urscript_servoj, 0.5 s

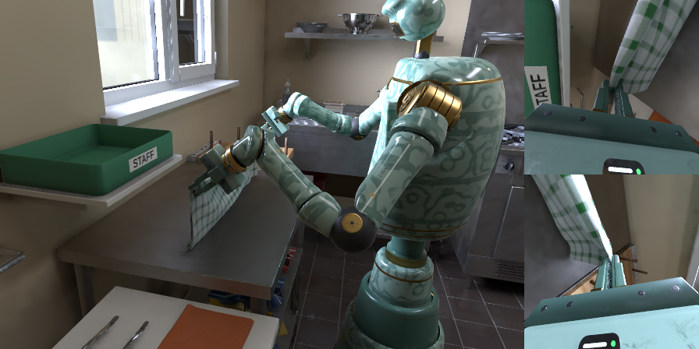R joints 32 43 -24 114 51 -87 -29, 571 -300 1051, 77 1 -64, 64 0 77, 4. L joints 31 39 -20 113 51 -89 -33, 573 297 1051, 77 -1 -64, -64 0 -77, 12. Torso joints 395. Base. Camera 204 1117 1413, 22 -91 -34, -97 -24 3
servoj([0.5667, 0.7476, -0.4274, 1.9816, 0.8982, -1.5217, -0.5135]) # right
rq_move(246) # right
servoj([0.5383, 0.6728, -0.3574, 1.9743, 0.8850, -1.5604, -0.5790]) # left
rq_move(228) # left
set_torso([0.395])
set_base([0.000, 0.000, 0.0000])

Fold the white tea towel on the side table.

servoj([0.3733, 0.7907, -0.3894, 2.0831, 0.7744, -1.4149, -0.4900]) # right
rq_move(255) # right
servoj([0.3605, 0.7190, -0.3369, 2.0711, 0.7821, -1.4554, -0.5544]) # left
rq_move(255) # left
